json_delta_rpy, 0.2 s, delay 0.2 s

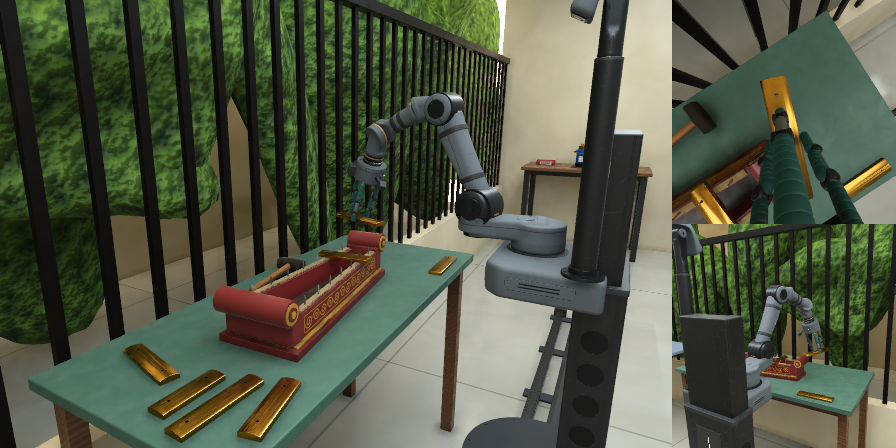R 658 -89 178, 34 -13 -93, 15 -97 19, 52. Base. Camera -100 1303 526, 50 -83 -24, -86 -52 -1

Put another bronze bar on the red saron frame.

{"arm": {"position": {"x": -1.7, "y": 4.3, "z": 2.0}, "rotation": {"roll": 0.1, "pitch": -0.1, "yaw": 0.5}, "grip": 0.31}}
